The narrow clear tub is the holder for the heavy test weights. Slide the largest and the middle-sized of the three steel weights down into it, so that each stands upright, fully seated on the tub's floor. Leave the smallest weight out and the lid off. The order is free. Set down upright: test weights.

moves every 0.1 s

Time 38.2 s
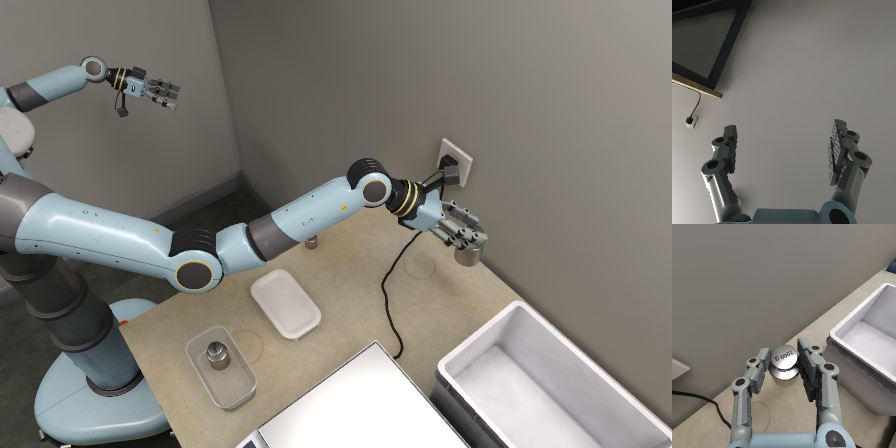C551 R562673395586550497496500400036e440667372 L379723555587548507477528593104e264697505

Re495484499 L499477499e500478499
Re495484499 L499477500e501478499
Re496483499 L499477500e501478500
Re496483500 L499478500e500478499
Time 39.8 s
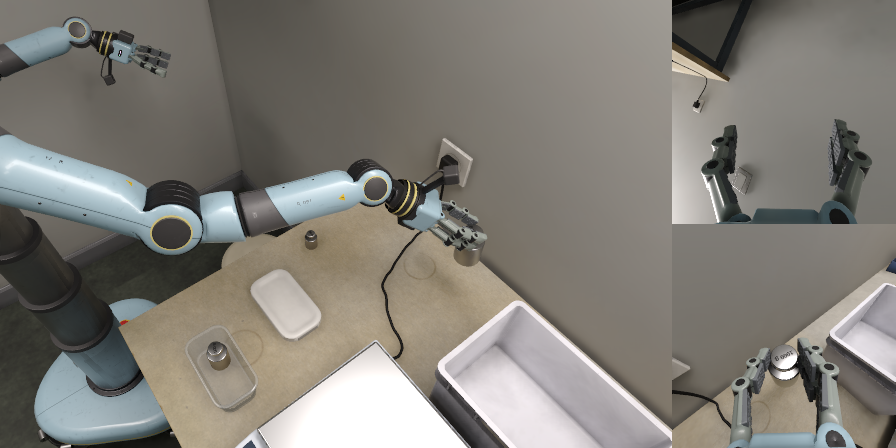C551 R562673395586550497496500400036e436642374 L379696555587548507477528593104e265669503

L499492500e500493500
L499494500e500495500
L499496500e500497500
R498496500500499499500 Le499498500
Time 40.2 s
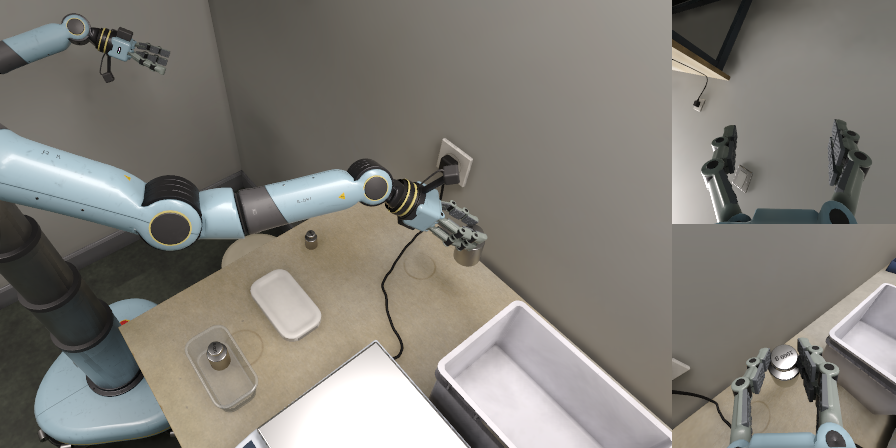C551 R562673395586550497496500400036e436640375 L379694555587548507477528593104e265667503

hold
hold
hold
R490497495500501499500
R480499490
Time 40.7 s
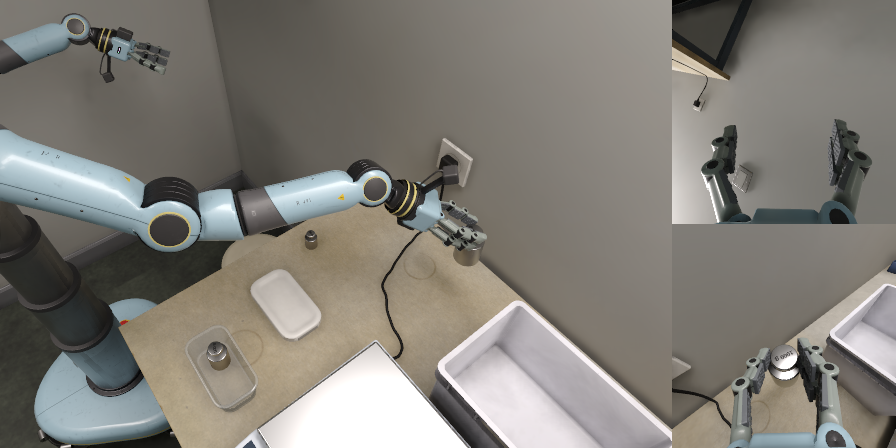C551 R562673395586550498497500400036e435641373 L379694555587548507477528593104e265666503

R466503483500502499500 L498498499
R457504479500502499500
R449507476500503499500
R447507476500503499500
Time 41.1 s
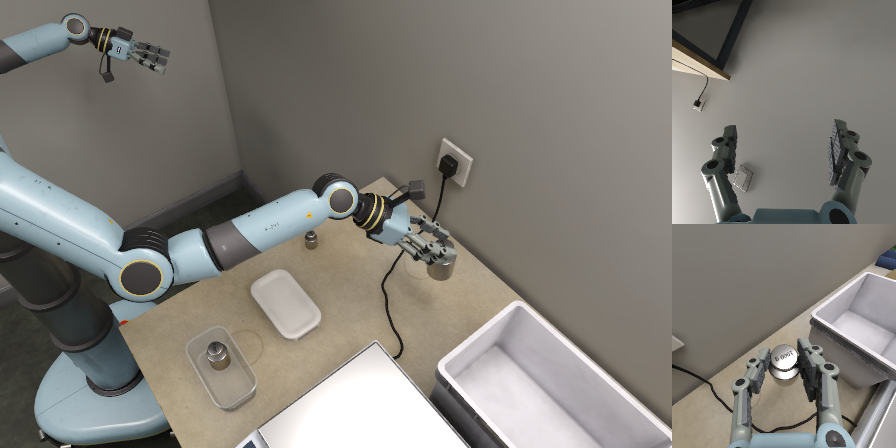C551 R545676387586550495494500400036e423654357 L379694555587548507477528593104e265666503

R447507475500504499500
R448507474499504499500
R447508474499505499500
R447508474500505499500
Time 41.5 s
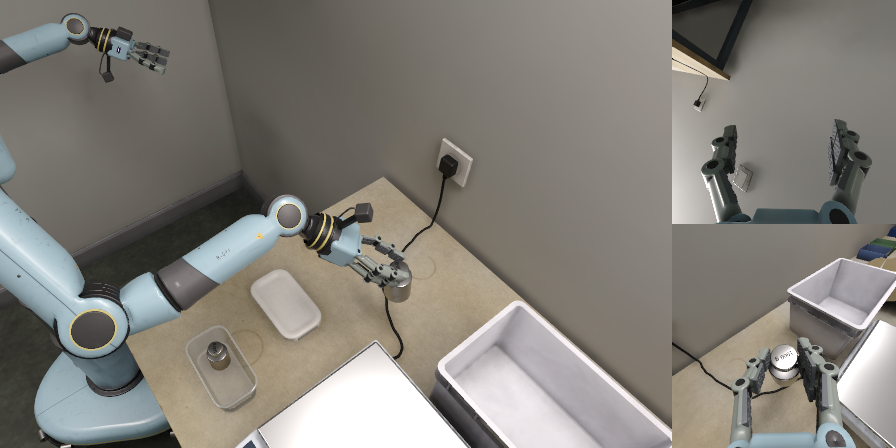C551 R524680377586550490488500401036e410658337 L379694555587548507477528593104e265666503

R447508475500505499500
R447508474500505499500
R447508474500505499500
R447508474499505499500
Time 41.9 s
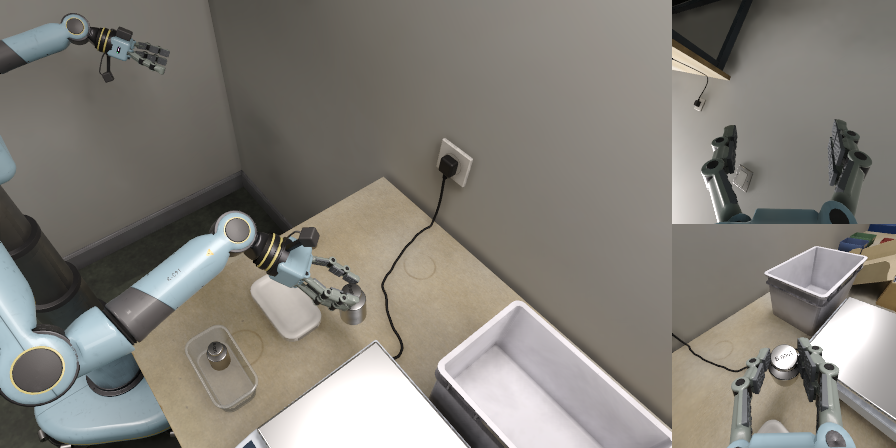C551 R503684367585550485482501402036e399653318 L379694555587548507477528593104e265666503

R447508474499504499500
R446508474499504499500
R447508474500504500500
R447509474500505500500
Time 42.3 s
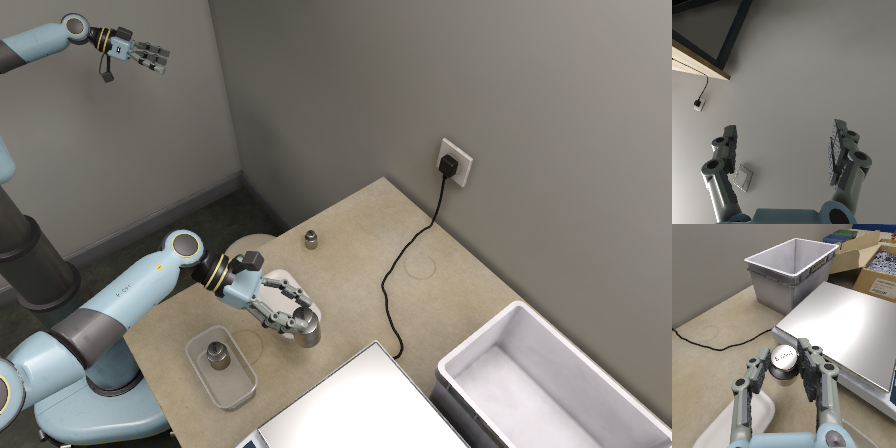C551 R482688358584550480477501403036e392640303 L379694555587548507477528593104e265666503

R448509474
R450508475499503499500
R458506479
R469504484499502500500
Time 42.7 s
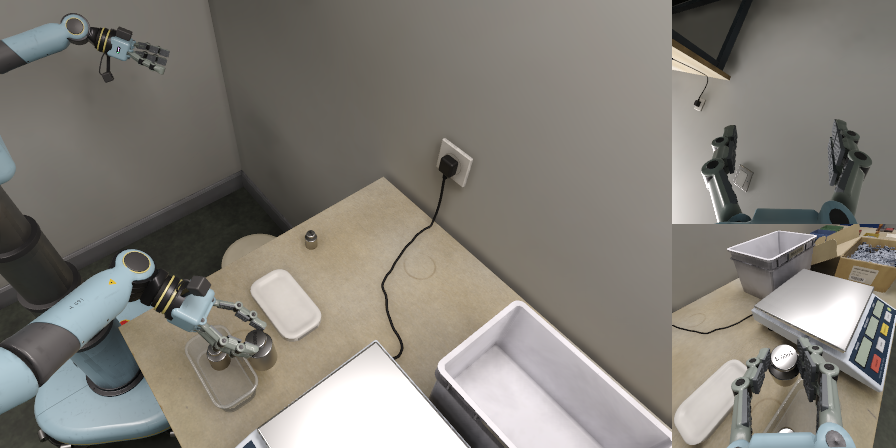C551 R462692348584550478474501404036e388629295 L379693555587548507477528593104e265666503

R482502490
R491500495
R497498498
hold
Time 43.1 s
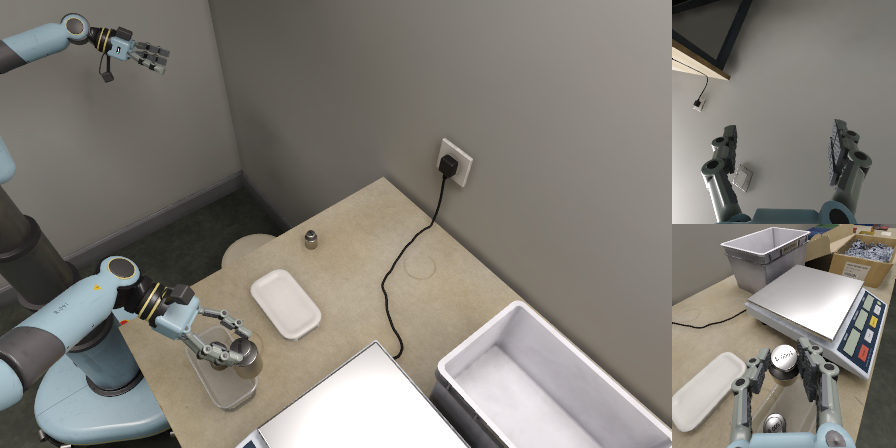C551 R458693346583550476473500404036e386627293 L379694555587548507477528593104e265666503

hold
hold
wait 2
R499498501
hold
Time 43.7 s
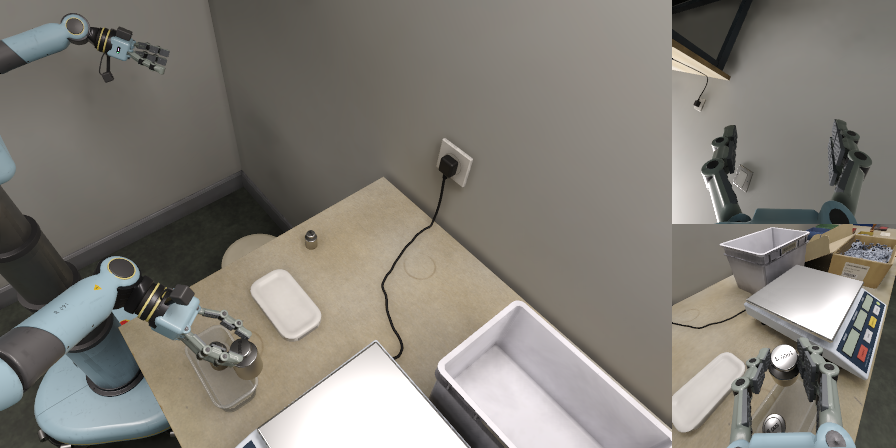C551 R458693346583550476472500404036e386627293 L379693555587548507477528593104e265666503

hold
hold
R490499496500500500500
R481501493500500501500
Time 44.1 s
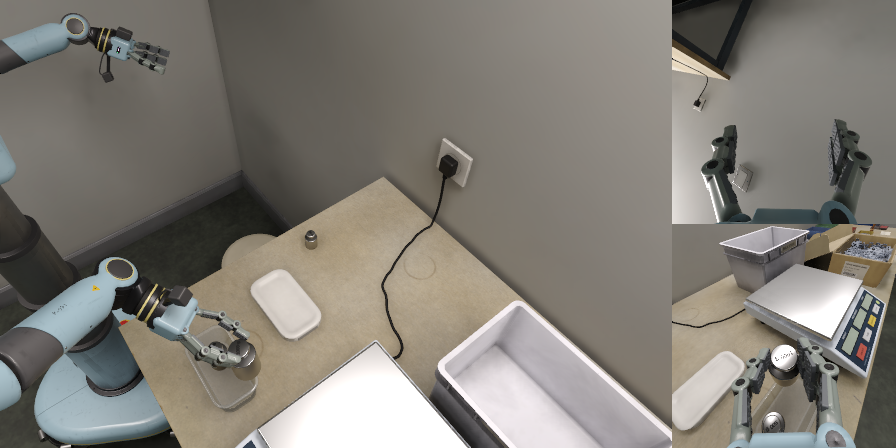C551 R456694345583551476472500404036e386627293 L379694555587548507477528593104e265666503

R476509491500500502500
R480517492
R487528493
R493533498
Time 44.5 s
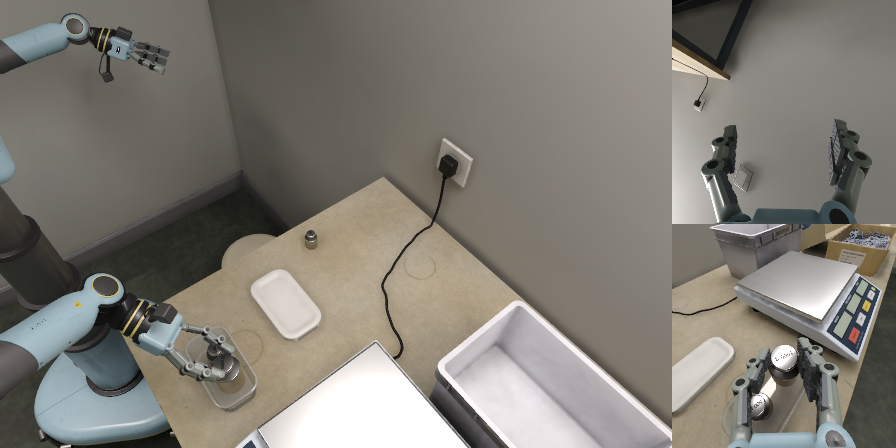C551 R450701342582552476472500404036e374631293 L379693555587548507477528593104e265666503

R497530501
R498523502500500501500
R498514501
R498508501
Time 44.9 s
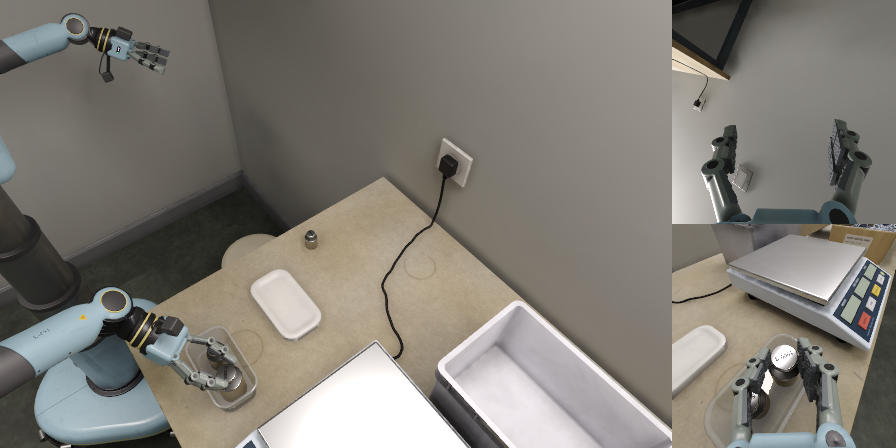C551 R450712342582552476472500404036e362643299 L379693555587548507477528593104e265666503

R499503501
hold
R499501500
hold
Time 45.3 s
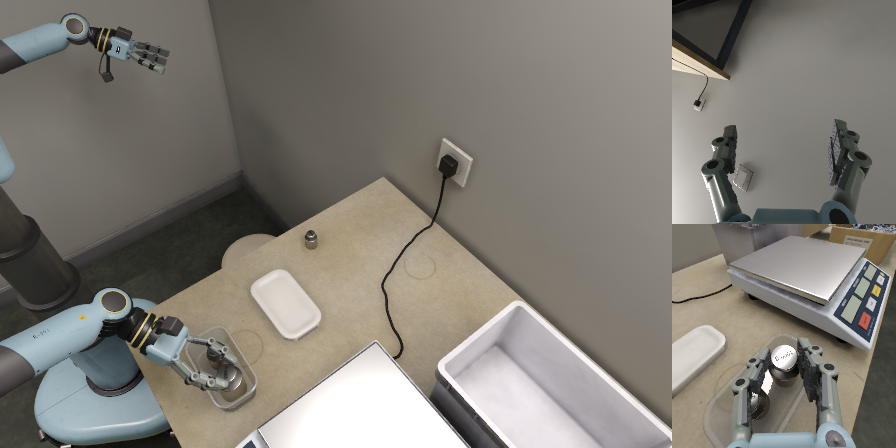C551 R450712342582552476472499404036e361644300 L379694555587548507477528593104e265666503

hold
R499498500500500499500
hold
hold
hold
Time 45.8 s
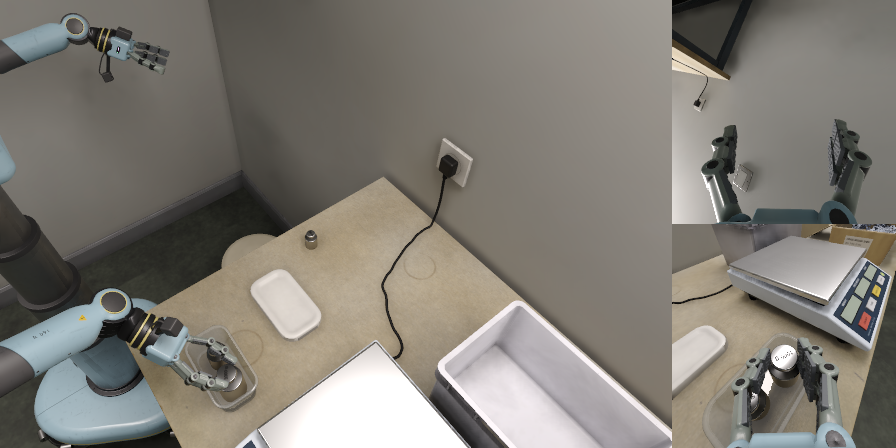C551 R450712342582552476472500404036e361644300 L379693555587548507477528593104e265666503

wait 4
R499499500500500500510
R499499500500500500508
hold
hold
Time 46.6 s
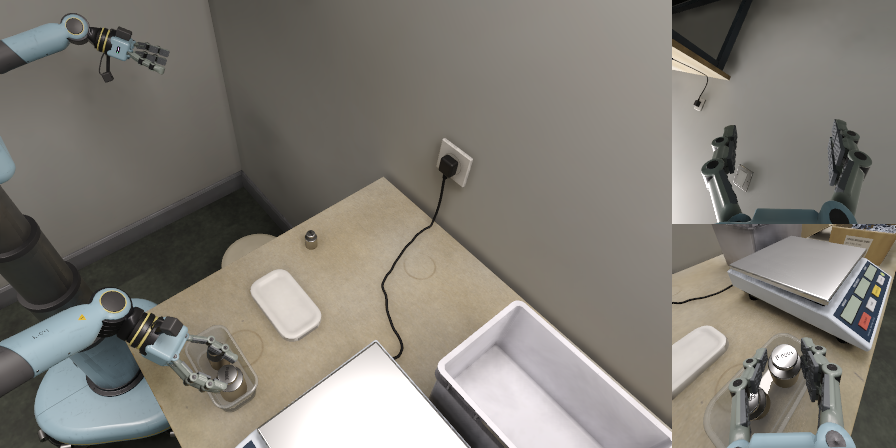C551 R449712342582552476472500404044e362644299 L379693555587548507477528593104e265666503

R500499500
R500493500501500501500
R499484501
R497475504
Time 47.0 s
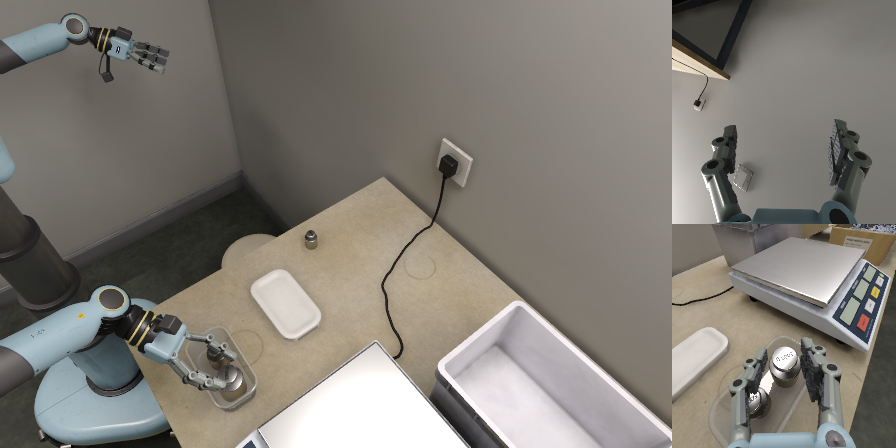C551 R449710342582552477472500404044e365640297 L379693555587548507477528593104e265666503

R495469510500500500526
R489468522
R483471532
R479478537
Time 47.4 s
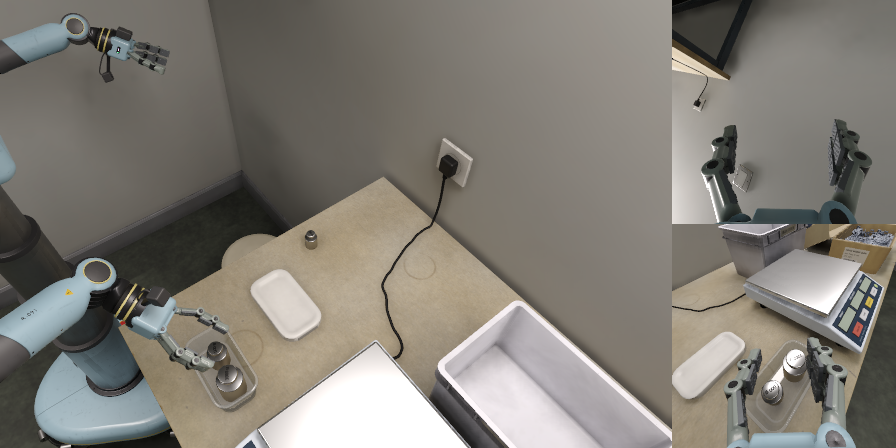C551 R445697350582553477473500404065e365639296 L379694555587548507477528593104e265666503

R480484535
R485489527
R491493518500500500500
R496497509
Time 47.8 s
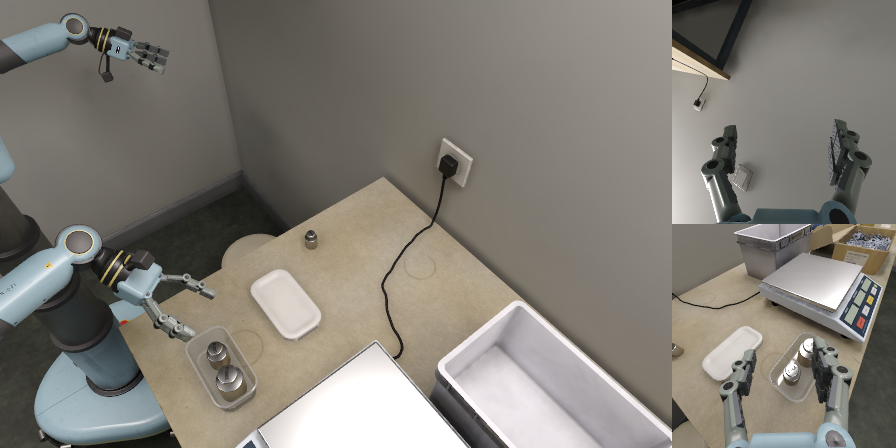C551 R439692360582553476472500404070e346654310 L378694555587548507477528593104e265666503

hold
hold
hold
hold
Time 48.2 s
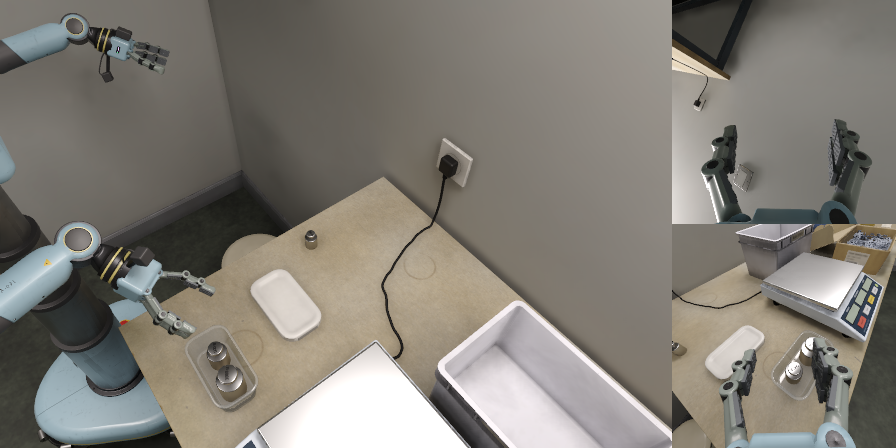C551 R438692362582553477472500404070e345655312 L379693555587548507477528593104e265666503

hold
R500501500
hold
hold
hold
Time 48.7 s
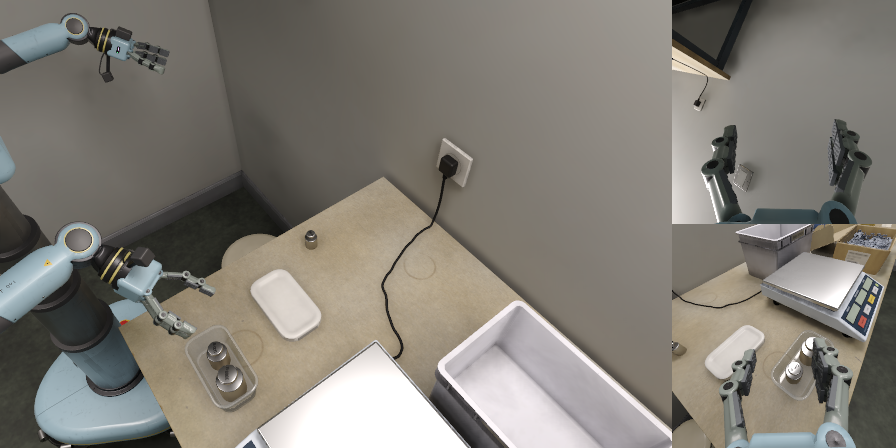C551 R438692362582553477472500404070e344655312 L379693555587548507477528593104e265666503

hold
hold
hold
hold
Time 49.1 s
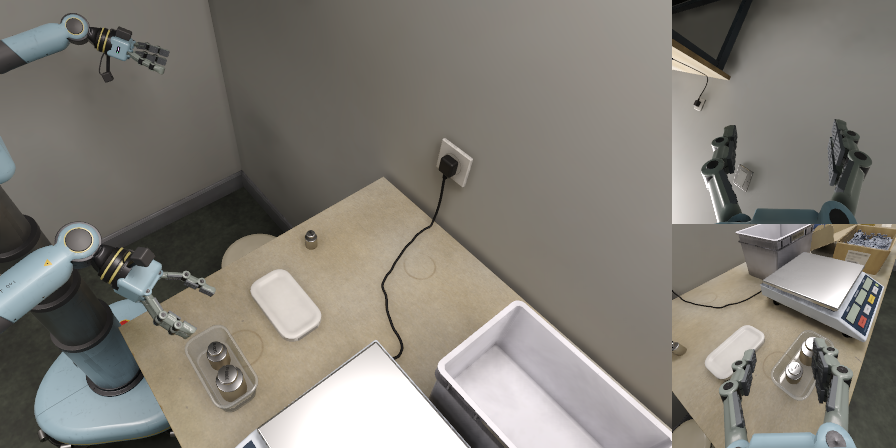C551 R438692362582553477472500404070e344655312 L379693555587548507477528593104e265666503

hold
hold
hold
hold
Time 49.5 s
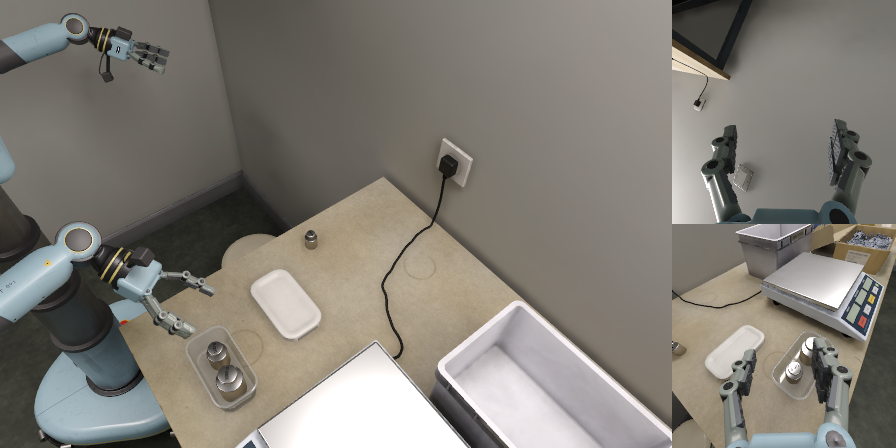C551 R438692362582553477472500404070e344655312 L379693555587548507477528593104e265666503

done
